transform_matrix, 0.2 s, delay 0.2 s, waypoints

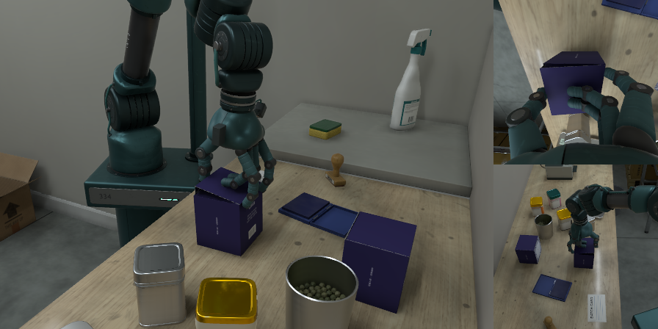R 465 321 119, -3 -7 -100, 39 92 -8, 32, tips 0 -56 144, 35 49 147, 12 -5 132, -12 -6 132, -35 50 146. Camera 1151 380 462, -91 -4 -40, -6 100 2
matrix: -0.921 0.389 -0.031 0.465 0.390 0.918 -0.068 0.321 0.002 -0.075 -0.997 0.119; gripper: 0.032; thumb: 0.000 -0.056 0.144; index: 0.035 0.049 0.147; middle: 0.012 -0.005 0.132; ring: -0.012 -0.006 0.132; little: -0.035 0.050 0.146

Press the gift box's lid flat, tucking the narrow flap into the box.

matrix: -0.925 0.378 -0.032 0.464 0.380 0.923 -0.064 0.320 0.005 -0.071 -0.997 0.114; gripper: 0.042; thumb: 0.000 -0.052 0.145; index: 0.035 0.032 0.146; middle: 0.012 0.009 0.140; ring: -0.012 0.007 0.141; little: -0.035 0.037 0.146
